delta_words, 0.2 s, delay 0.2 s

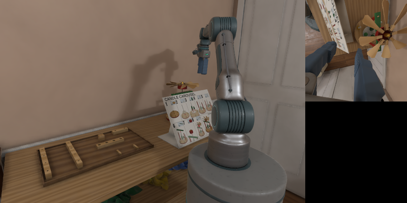R 331 117 1270, -7 99 9, -15 -10 98, 52. Base. Camera 507, 0 25 97, 100 0 0

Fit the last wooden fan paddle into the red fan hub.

done
